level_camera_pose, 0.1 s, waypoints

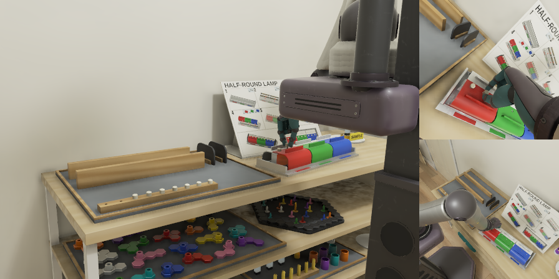R 260 284 1233, 2 100 -1, -64 2 77, 1, tips 16 36 125, 16 59 126, 7 44 65, -10 42 57, -22 41 53. Base. Camera 369, 0 22 98, 100 -1 0
R565571558502600499436502577001t500500500i500500500m500500500r500500500l500500500 B500500500

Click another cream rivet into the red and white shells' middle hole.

R565573558502600499436502577000t501510497i501491497
